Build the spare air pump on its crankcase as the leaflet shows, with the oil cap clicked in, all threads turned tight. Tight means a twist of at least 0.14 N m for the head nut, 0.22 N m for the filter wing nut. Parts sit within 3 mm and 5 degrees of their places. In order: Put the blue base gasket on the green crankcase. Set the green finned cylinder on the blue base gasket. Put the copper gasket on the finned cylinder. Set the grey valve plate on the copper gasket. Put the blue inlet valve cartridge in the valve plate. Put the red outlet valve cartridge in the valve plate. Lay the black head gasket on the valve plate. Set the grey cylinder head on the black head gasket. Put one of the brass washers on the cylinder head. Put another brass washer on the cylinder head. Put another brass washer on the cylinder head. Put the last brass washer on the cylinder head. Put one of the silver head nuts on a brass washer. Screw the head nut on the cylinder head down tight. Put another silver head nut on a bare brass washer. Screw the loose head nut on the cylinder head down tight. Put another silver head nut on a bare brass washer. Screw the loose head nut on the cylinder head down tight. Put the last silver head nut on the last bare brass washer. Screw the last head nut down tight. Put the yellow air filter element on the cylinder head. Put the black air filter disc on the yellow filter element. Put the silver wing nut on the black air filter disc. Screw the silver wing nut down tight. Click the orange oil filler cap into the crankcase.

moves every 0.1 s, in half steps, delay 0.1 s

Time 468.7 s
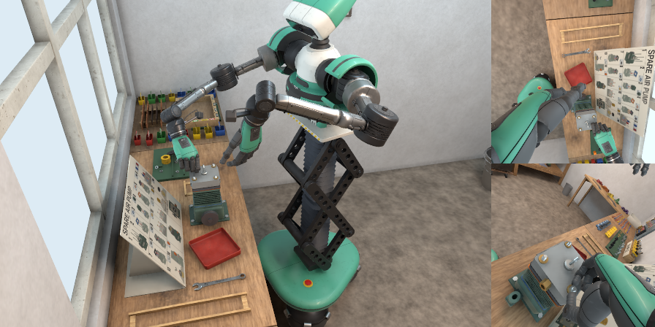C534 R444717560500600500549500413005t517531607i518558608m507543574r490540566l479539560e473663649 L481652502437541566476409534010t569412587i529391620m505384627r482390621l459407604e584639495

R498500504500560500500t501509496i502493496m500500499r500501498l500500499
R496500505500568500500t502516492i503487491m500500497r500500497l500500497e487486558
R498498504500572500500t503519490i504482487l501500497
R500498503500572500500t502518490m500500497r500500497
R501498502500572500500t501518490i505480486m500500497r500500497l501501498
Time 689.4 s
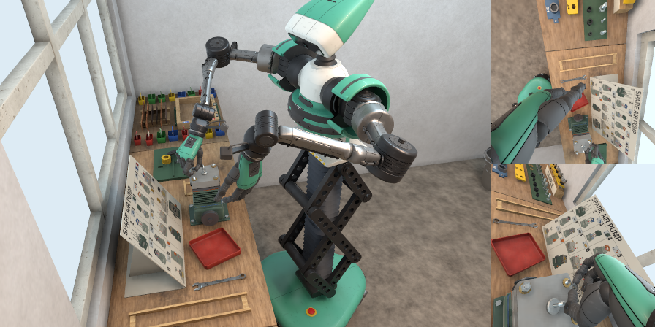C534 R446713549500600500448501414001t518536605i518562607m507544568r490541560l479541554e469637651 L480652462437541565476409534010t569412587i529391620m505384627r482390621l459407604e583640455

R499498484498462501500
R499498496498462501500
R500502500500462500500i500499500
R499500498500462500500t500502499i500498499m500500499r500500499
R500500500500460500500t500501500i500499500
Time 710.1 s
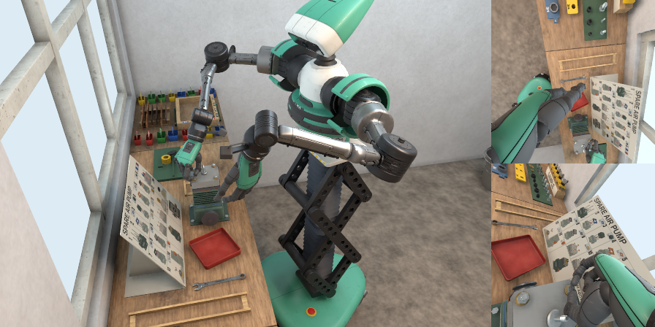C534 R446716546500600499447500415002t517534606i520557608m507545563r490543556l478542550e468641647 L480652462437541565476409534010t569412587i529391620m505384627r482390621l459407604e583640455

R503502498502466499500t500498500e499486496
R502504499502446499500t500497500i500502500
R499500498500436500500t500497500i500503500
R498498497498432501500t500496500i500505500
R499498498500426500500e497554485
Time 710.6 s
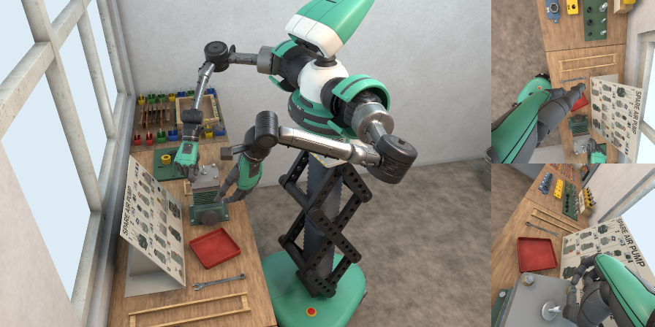C534 R446716545500600500485500401007t517530606i520560608m507545563r490543556l478542550e467640647 L480652461437541565476409534010t569412587i529391620m505384627r482390621l459407604e583640455

R500500500500422500500i500502500
R500500500500414500500t500501500i499502500m500499504r500499504l500498503
R503502498500398500500m500499506l500499503
R503500498500386500500i498501500m500500506r500498507l501498506e495522399
R503500498500382500500m500500506r500499504l501499503
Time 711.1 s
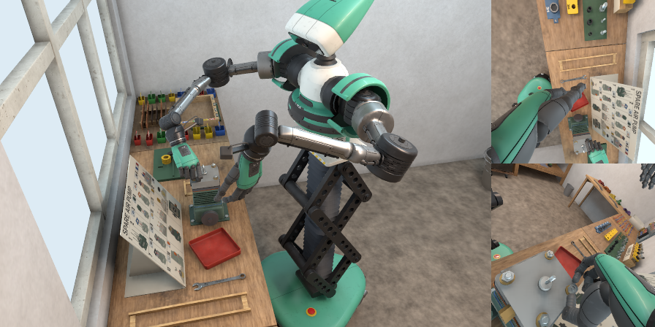C534 R446716545500600500570500428010t517529606i519564608m507544568r490541560l478540554e466654631 L480652462437541565476409534010t569412587i529391620m505384627r482390621l459407604e583639455

R502500499500382500500m500499505l500500502
R503500500500384500500m500499504r500500502l500500502e526496365
R503498500500410500500
R500496500501454502500r500500502
R500500503r500500502l500500502
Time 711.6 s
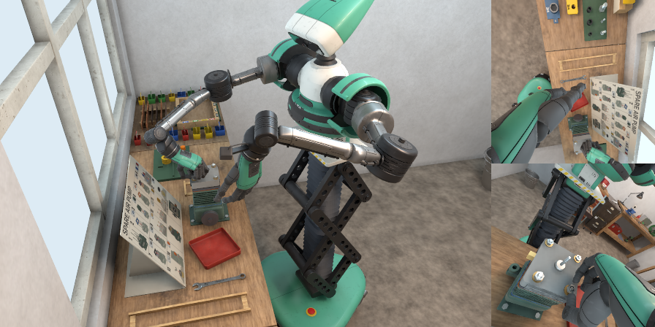C534 R447716544501600499600499503009t517529606i518564608m507543574r490541564l478540558e470654606 L480652461437541565476409534010t569412587i529391620m505384627r482390621l459407604e583639455

hold
hold
Rl501499501
Rt500503500i500497500
Rt500505500i500495500
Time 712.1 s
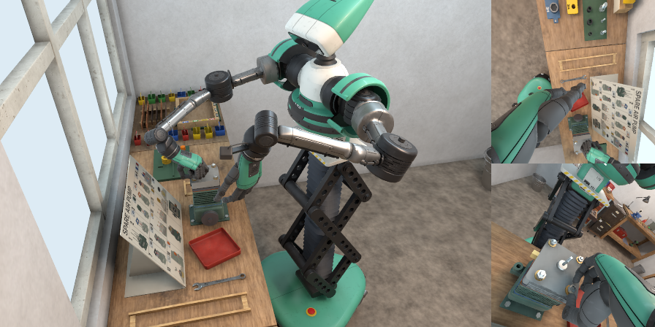C534 R447716545500600500600500505009t517530606i518564608m507543574r490541566l479539560e471654604 L480652462437541565476409534010t569412587i529391620m505384627r482390621l459407604e583639455

R500500500501502502500i500495500
R500500500500506500500i500495500
R500500500500512500500t501497500i501495500
R500500500500528500500t500497500i500497500
R498500501500548500500t501502498i501497497l500500499
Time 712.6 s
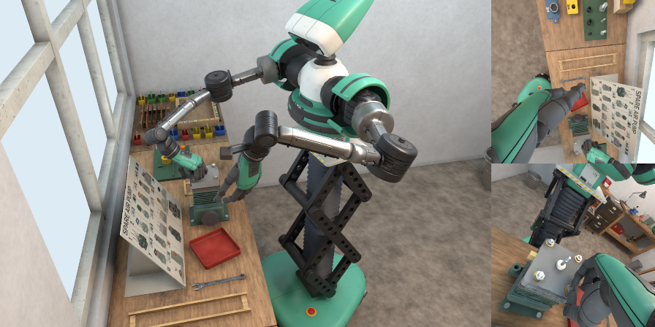C534 R447716545500600500600500494004t518531606i518558609m507543574r490541566l479539560e470654607 L480652462437541565476409534010t569412587i529391620m505384627r482390621l459407604e583639455

R497500502500570500500t500508497i501493495m500500497r500500497l500500497e479498583
R495498503500590500500t501511495i502491494
R497498502500600500500m500500497l501500497
R498498504498602501500t501510495i502489494m500500497r500500497l501501497e496490613
R498498504498600501500m500500497
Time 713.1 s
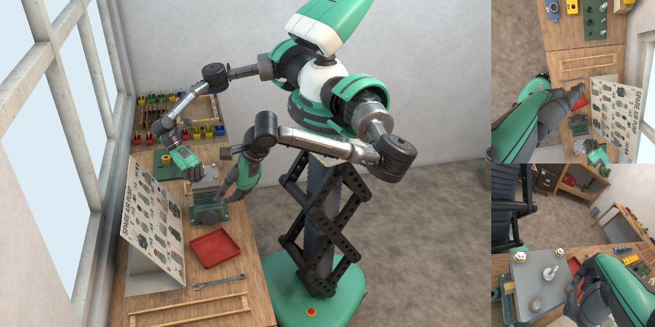C534 R446716545500600501565501424002t518534606i518558608m507543570r491541562l479539556e466653632 L480652462437541565476409534010t569412587i529391620m505384627r482390621l459407604e583639455

R500498503498598501500m500500497r500500497l500500498
R502498503497590500500m500500497r499500497l500500498e506458561
R502498503497580500500
R504498502500574500500m500500497r500501497l500501498e503444518
R504500502500570500500
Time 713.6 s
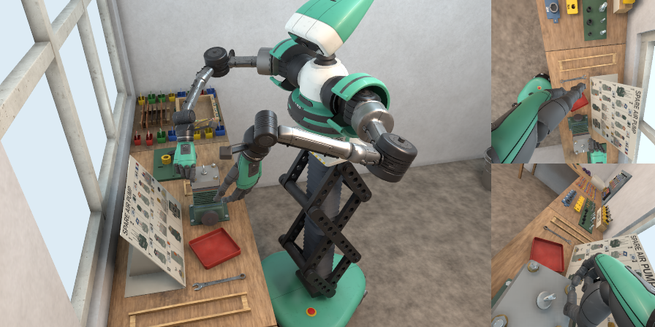C534 R445716546500600500498500400002t518534606i518558608m507544566r490540558l479540553e467646646 L480652462437541565476409534010t569412587i529391620m505384627r482390621l459407604e583639455

R506500501500568500500e502494510
R504498499500562500500m500501498r499501499l500501499e503528515
R503498500498546501500
R502498499498528501500
Rr500501499
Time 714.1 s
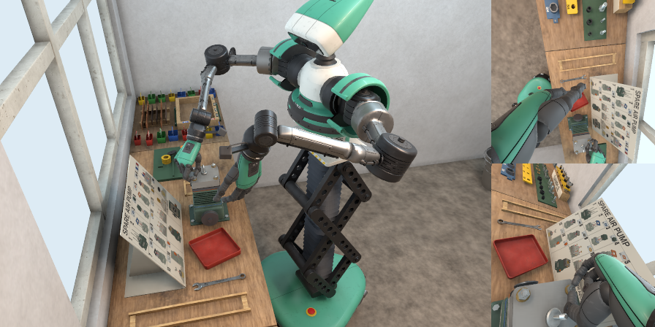C534 R446716546500600499448500415002t518534606i518557608m507545563r490542556l478541551e468644648 L480652462437541565476409534010t569412587i529391620m505384627r482390621l459407604e583639455

hold
hold
R503498498501496502500t501506497i502493496
R503498498501488502500t500501500i500499500
R503500498502464499500t500499500i500501500
R503500498502442499500t500498500i499502500
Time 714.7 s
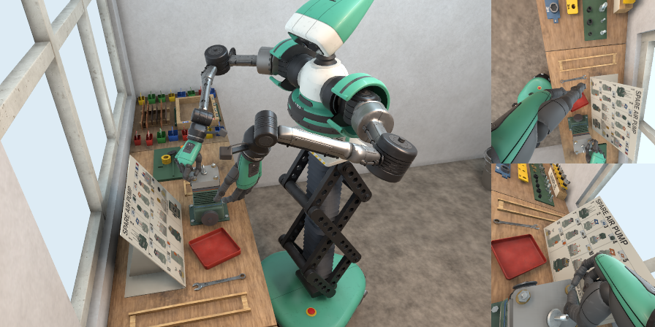C534 R446716546500600500452500412002t517534606i519558608m507545563r490543556l478541551e468644648 L480652462437541565476409534010t569412587i529391620m505384627r482390621l459407604e583639455

R500500497500432500500t500497500i499502499
R498498497498428501500t500496501i499503500
R499498498498426501500t500495501i499504500e499554484
R500500500500424500500t500497500i500503500e501570473
R501502502500414500500t500500499i500503500m500499504r500498504l500500502
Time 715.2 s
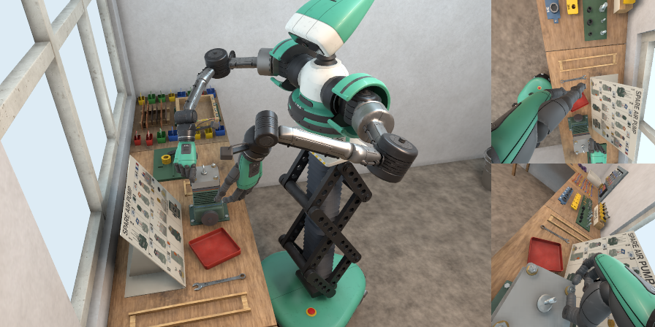C534 R446716545500600500514500401010t517528607i518562608m507545563r490543556l478541551e468654644 L480652462437541565476409534010t569412587i529391620m505384627r482390621l459407604e583640455

R502500499500398500500m500498507r500499504l500499503
R502502496500386500500t500502500i500501500m500499509r500498504l501498506
R502500496500384500500r500499505
R503500498500384500500m499501504l500500503e510486367
R504500499500384500500m499501502r500500504l500500502
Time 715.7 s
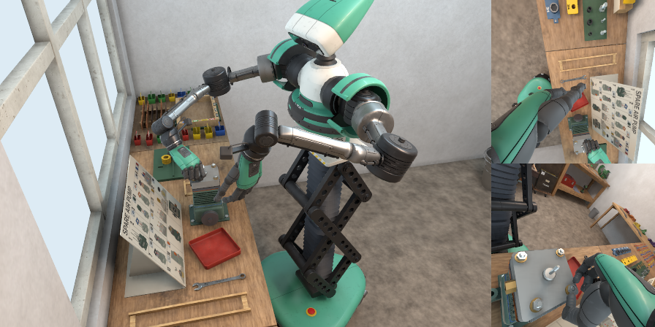C534 R446716545500600500585500447009t517529606i518564608m507543571r490540561l479539556e467659624 L480652462437541565476409534010t569412587i529391620m505384627r482390621l459407604e583639455

R501498502501412502500m500500502r500500502l500500502
R501498502504458502500r500500502
Rm500500501
hold
hold
